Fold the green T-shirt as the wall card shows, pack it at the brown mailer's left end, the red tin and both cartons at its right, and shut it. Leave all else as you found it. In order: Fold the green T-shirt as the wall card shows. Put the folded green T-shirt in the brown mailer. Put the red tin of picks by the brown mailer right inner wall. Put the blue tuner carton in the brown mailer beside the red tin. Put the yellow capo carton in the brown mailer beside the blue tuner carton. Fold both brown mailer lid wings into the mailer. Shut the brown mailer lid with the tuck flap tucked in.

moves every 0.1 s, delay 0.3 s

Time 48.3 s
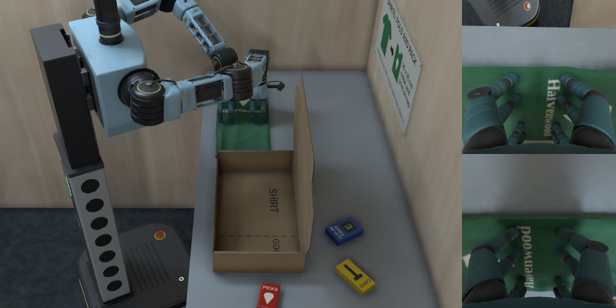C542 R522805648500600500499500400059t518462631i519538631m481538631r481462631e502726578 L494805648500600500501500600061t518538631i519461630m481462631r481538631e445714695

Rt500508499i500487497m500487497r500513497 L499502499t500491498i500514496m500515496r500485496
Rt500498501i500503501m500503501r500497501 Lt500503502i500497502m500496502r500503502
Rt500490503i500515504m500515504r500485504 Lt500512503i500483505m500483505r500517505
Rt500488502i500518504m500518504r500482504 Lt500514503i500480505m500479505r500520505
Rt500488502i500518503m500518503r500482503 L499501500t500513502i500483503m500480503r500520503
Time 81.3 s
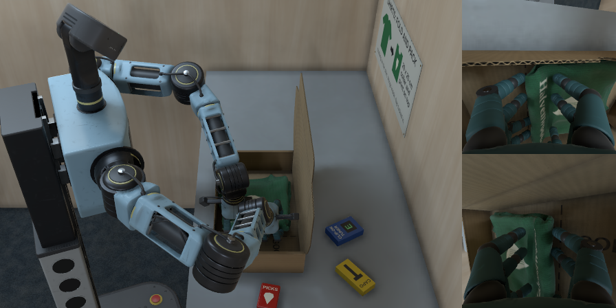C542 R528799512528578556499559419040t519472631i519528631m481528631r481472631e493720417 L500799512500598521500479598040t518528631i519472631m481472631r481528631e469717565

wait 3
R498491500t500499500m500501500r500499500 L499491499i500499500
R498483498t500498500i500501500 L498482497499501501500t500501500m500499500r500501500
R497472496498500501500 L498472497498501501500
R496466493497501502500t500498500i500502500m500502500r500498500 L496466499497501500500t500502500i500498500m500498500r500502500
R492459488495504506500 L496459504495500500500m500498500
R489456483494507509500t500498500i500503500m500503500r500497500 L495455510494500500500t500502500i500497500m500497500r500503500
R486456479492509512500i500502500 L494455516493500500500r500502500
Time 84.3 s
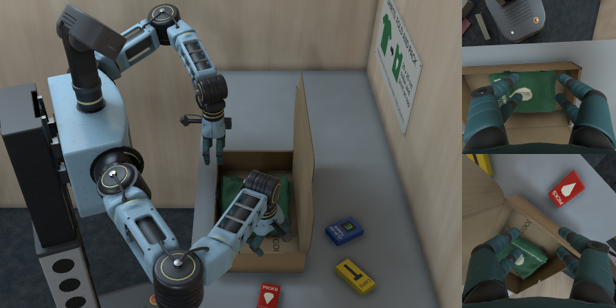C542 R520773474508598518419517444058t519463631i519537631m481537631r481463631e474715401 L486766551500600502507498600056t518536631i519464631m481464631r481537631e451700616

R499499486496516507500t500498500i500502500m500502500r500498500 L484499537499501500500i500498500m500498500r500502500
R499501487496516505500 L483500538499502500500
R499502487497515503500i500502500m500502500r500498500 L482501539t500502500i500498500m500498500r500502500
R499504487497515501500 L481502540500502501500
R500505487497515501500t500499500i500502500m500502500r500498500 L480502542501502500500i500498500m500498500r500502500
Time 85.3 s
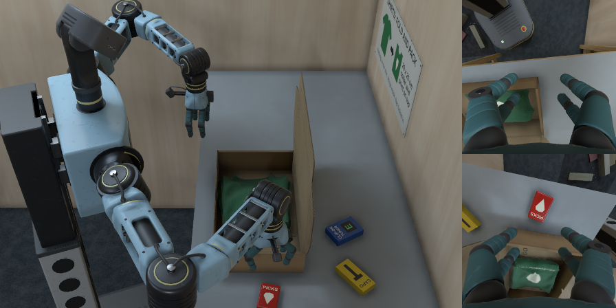C542 R521776461501600507401502487066t519459631i519541631m481541631r481459631e471716399 L472766585500600500513500599064t518540631i519460631m481460631r481540631e416706638

R501514491497515501500t500498500m500502500r500498500 L475507549t500501500m500498500r500502500
R501514492497514501500i500501500 L475507548501502500500i500499500
R501513493497512501500i500501500 L476507545501502500500t500501500i500499500
R500511495498510500500 L480506538r500501500
R500509496498508500500 L484505530
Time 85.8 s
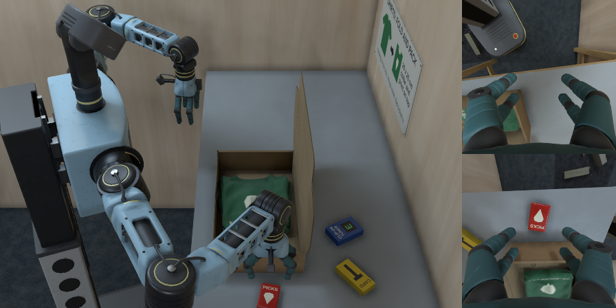C542 R521781458501600503400501506070t519457631i519543631m481543631r481457631e470717399 L463769604500600500516500599067t518542631i519458631m481458631r481542631e398712641

L490503518
R500502498
L498500502
hold
L499499500500501500500
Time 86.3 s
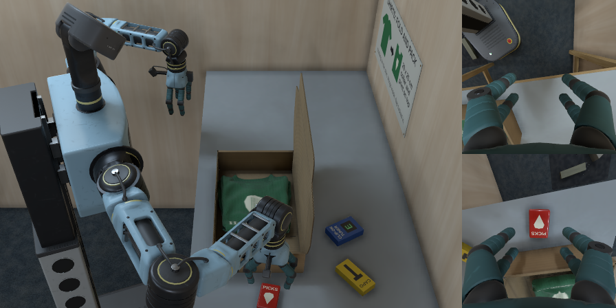C542 R522785456500600500402500519071t519456631i519543631m481543631r481456631e471717399 L457771617500600500518500598069t518542631i519458631m481457631r481542631e383716639

R499500500
hold
hold
hold
hold
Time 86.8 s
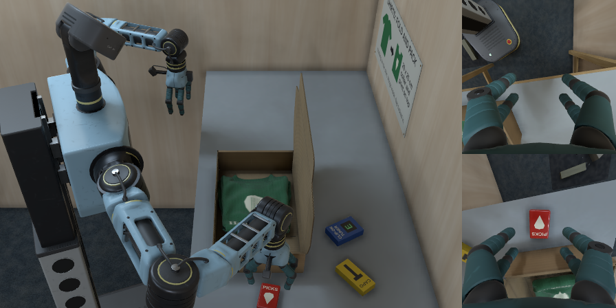C542 R522786456500600500402500519071t519456631i519543631m481543631r481456631e471717399 L456771618500600500519500598069t518542631i519458631m481457631r481543631e383716639

L500500499
hold
L500500499
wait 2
R500504499500501500500
R500509498t500501500i500498500m500498500r500501500
R501517498500502500500t500504500i500493500m500492500r500507500
R501523497t500503500i500497500m500497500r500503500
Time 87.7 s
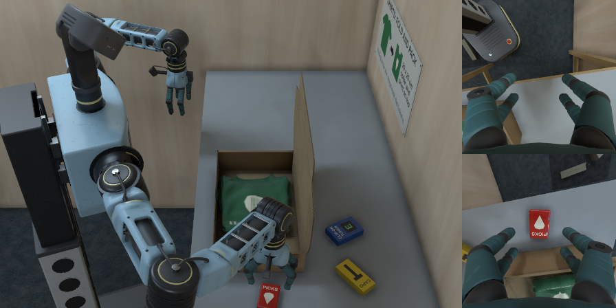C542 R522786456500600500402500519071t519456631i519543631m481543631r481456631e471717400 L457771617500600500519500598069t518542631i519458631m481457631r481543631e383716639

R501527498500502500500t500507500i500489500m500489500r500511500
R500529498t500501500i500499500m500500501r500501500
R500528499i500501500m500501500
R499528500t500499500i500503500m500503500
R499523500
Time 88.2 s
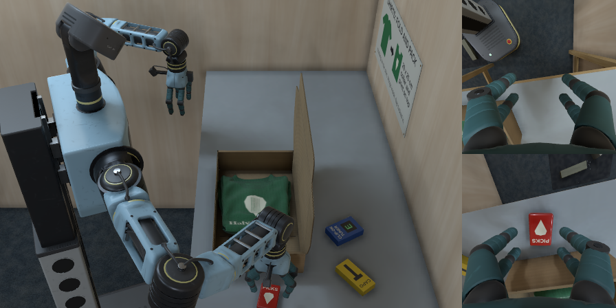C542 R522794455500600500402500521060t519461631i519537631m481537631r481463631e473718400 L457771617500600500519500598069t518542631i519458631m481457631r481543631e383716639

R499518500
hold
hold
R499501499
hold
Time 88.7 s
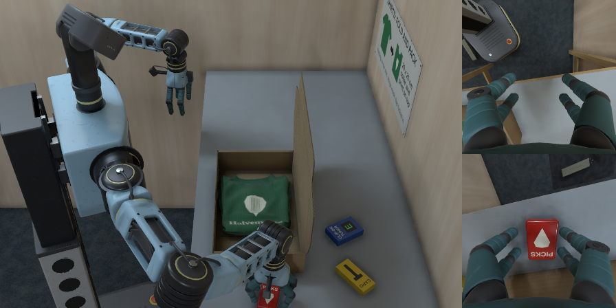C542 R523804455500600500402500522062t519461631i519538631m481539631r481461631e476719402 L457771617500600500519500598069t518542631i519458631m481457631r481543631e383716639

hold
Rt500512500i500488500m500488500r500512500
hold
R499499500t500512500i500488500m500488500r500512500
Rt500502499i500496499m500496499r500504499
Rt500505499i500490498m500490498r500510498
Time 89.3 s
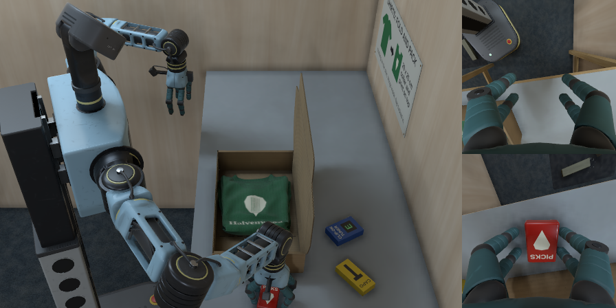C542 R522805455500600500402500522048t519468631i519532631m481532631r481468631e476719402 L457771617500600500519500598069t518542631i519458631m481457631r481543631e383716639

Rt500509497i500483496m500483496r500516496
Rt500510498
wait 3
R499492500
R499484500
R499474501
R499469502
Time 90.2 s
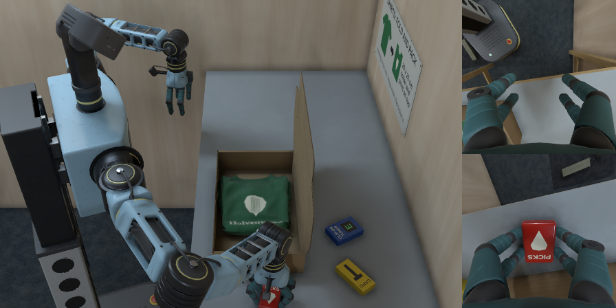C542 R522805455500600500402500522045t519470631i519531631m481531631r481470631e476719402 L457771617500600500519500598069t518542631i519458631m481457631r481543631e383716639

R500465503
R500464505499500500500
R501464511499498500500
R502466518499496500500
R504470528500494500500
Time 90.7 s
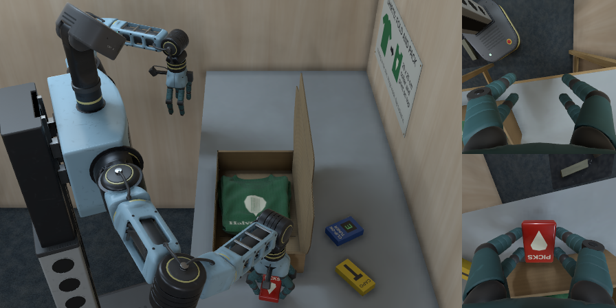C542 R522794456500600500402500522045t519470631i519531631m481531631r481470631e473718401 L457771617500600500519500598069t518542631i519458631m481457631r481543631e383716639

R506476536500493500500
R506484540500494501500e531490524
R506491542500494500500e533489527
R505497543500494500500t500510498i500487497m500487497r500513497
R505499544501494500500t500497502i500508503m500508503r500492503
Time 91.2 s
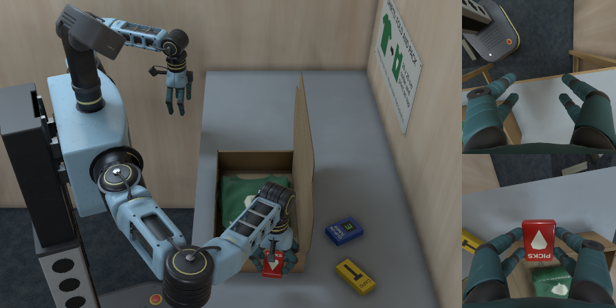C542 R524781465501600499401501515038t519473630i519527630m481526630r481474630e478716404 L457771617500600500519500598069t518542631i519458631m481457631r481543631e383716639

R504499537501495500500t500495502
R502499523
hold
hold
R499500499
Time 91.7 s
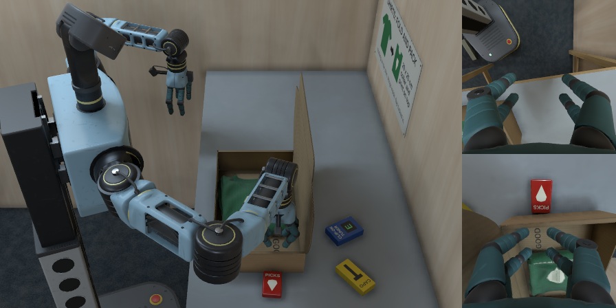C542 R527780483500600499400500507029t519476631i519522631m481521631r481478630e492712415 L457771618500600500519500598069t518542631i519458631m481457631r481543631e383716639

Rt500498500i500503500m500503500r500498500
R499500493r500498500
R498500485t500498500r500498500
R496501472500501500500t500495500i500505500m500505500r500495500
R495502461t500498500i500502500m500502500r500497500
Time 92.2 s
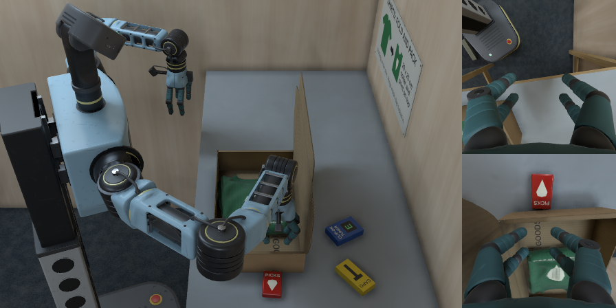C542 R527780484500600500400500507037t519473631i519527631m481526631r481474631e493712417 L457771618500600500519500598069t518542631i519458631m481457631r481543631e383716639

R495505458500502500500t500492500i500508500m500508500r500492500
R495508462t500498500i500502500m500502500r500497500
R496513472500502500500t500492500i500508500m500508500r500492500
R497519482t500498500i500502500m500503500r500498500
R498528490t500494500i500506500m500506500r500494500
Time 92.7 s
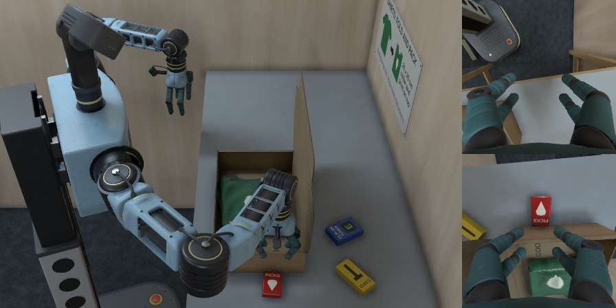C542 R526781471500600500400500508047t519468631i519531631m481531631r481469631e485714409 L457771617500600500519500598069t518542631i519458631m481457631r481543631e383716639

R498536495500501500500m500504500
R499541497
R499541499
R499536499
R499527500
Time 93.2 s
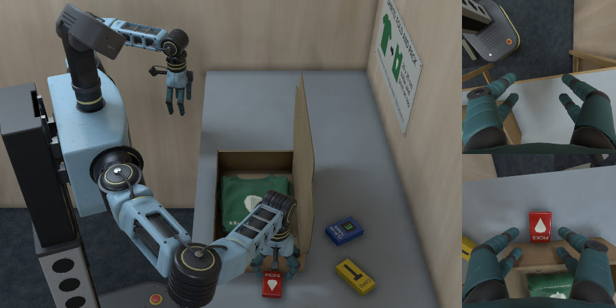C542 R525793465500600500400500510060t519461631i519538631m481538631r481462631e481717406 L457771618500600500519500598069t518542631i519458631m481457631r481543631e383716639

R498517500
hold
hold
hold
hold
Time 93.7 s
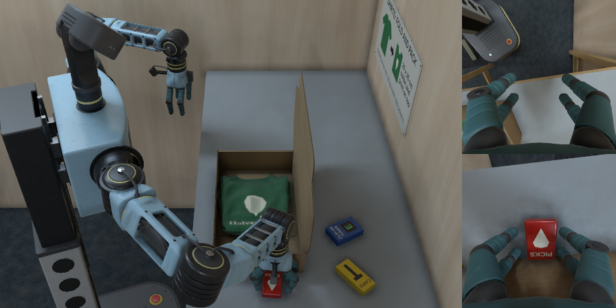C542 R525804465500600500400500510061t519461631i519538631m481538631r481461631e484719408 L457771617500600500519500598069t518542631i519458631m481457631r481543631e383716639

hold
R500500499
hold
hold
R499500500
hold
R499501500
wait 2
R499500500
R499500500
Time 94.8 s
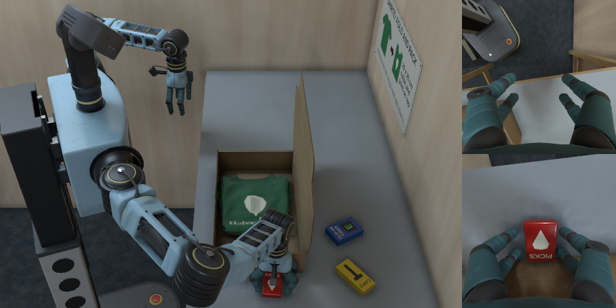C542 R525805465500600500401500510061t519461631i519538631m481538631r481461631e484719408 L457771617500600500519500598069t518542631i519458631m481457631r481543631e383716639

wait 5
R498500500
hold
R498501500
R498502500
hold
R499503499
R499503499
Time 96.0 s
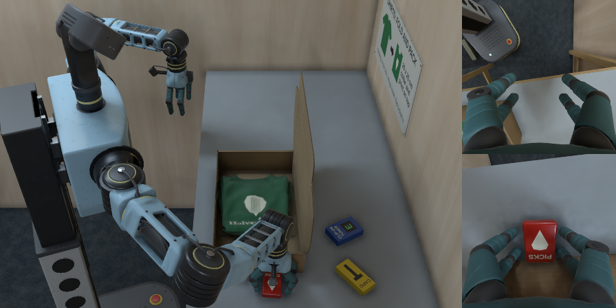C542 R525805465500600500401500510061t519461631i519538631m481538631r481461631e484720408 L457771617500600500519500598069t518542631i519458631m481457631r481543631e383716639

R499500500i500501500
Rm500501500
hold
hold
hold
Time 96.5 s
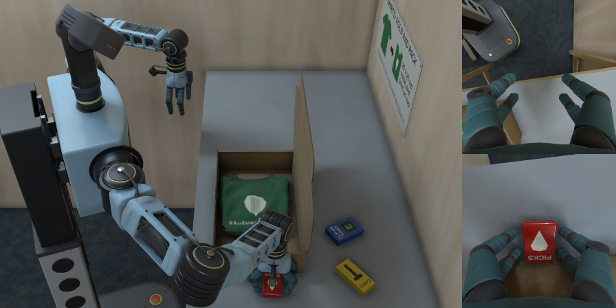C542 R524806465500600500401500510061t519461631i519538631m481538631r481461631e484720408 L457771618500600500519500598069t518542631i519458631m481457631r481543631e383716639

hold
R499499499t500504500i500497500m500497500r500503500
Rt500505500i500495500m500495500r500505500
Rt500505500
Rt500505500i500495500m500495500r500505500
Rt500505500i500495500m500495500r500505500
Rt500505500i500495500m500495500r500505500
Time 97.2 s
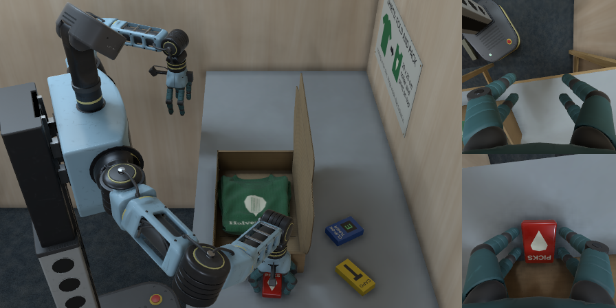C542 R524806465500600500401500510057t519464631i519537631m481537631r481463631e484720408 L457771618500600500519500598069t518542631i519458631m481457631r481543631e383716639

Rt500505500i500495500m500495500r500505500
Rt500501500i500498500m500498500r500502500
Rt500506499i500490498m500490498r500509498
Rt500511497i500482496m500482496r500517496
Rt500514496i500478494m500478494r500521494
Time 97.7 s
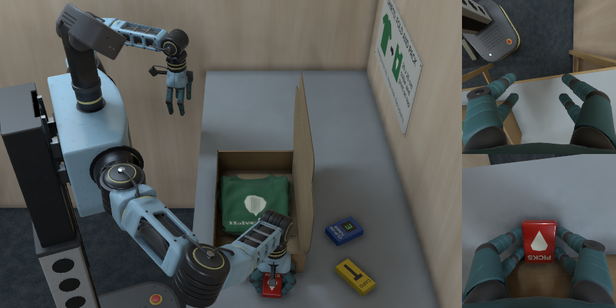C542 R524806465500600500401500510047t519469631i519532631m481532631r481469631e484720408 L457771617500600500519500598069t518542631i519458631m481457631r481543631e383716639

Rr500520495
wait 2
R499498499
R499496499
R499493499
R500491499
R500490498499500500500
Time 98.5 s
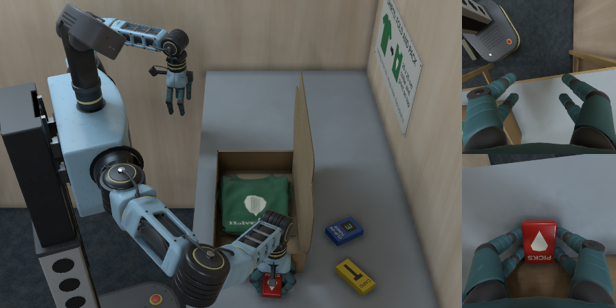C542 R524805465500600500401500510044t519470630i519531631m481531631r481470631e484720408 L457771617500600500519500598069t518542631i519458631m481457631r481543631e383716639

R499489498
R499491498
R499493499
R499496499
hold
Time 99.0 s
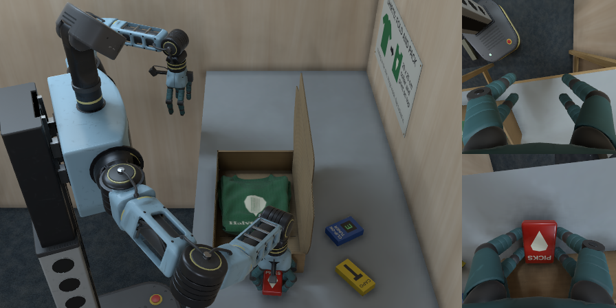C542 R524801464500600500401500510044t519470630i519531631m481531631r481470631e482719407 L457771617500600500519500598069t518542631i519458631m481457631r481543631e383716639

hold
R499499500
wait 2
R499495500
R499490499
R499484499
R500480499
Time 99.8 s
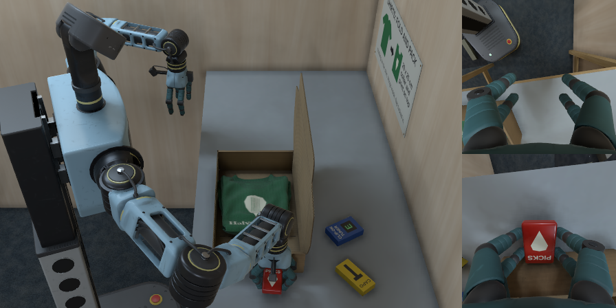C542 R524800464500600499401500510044t519470630i519531631m481531631r481470631e482719406 L457771617500600500519500598069t518542631i519458631m481457631r481543631e383716639

R500477500
R500476500
R499476500
R499477499501499500500
R499478501
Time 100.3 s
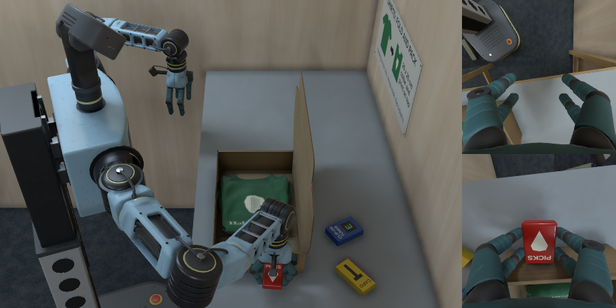C542 R524793464500600500401500510044t519470630i519531631m481531631r481470631e480717405 L457771617500600500519500598069t518542631i519458631m481457631r481543631e383716639

R500479505501498500500
R502481511500498500500
R502484518500497501500
R503488522
R502493524500498500500
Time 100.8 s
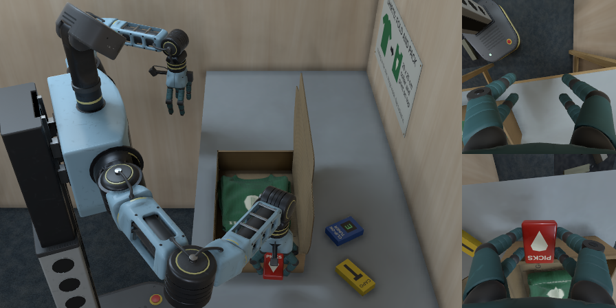C542 R524784465500600501400500509044t519470630i519531631m481531631r481470631e479716404 L457771617500600500519500598069t518542631i519458631m481457631r481543631e383716639

R502497525500498500500
R502499525500498500500
R502499526500498500500e519494520
R502499527500498499500
R502499527500498499500
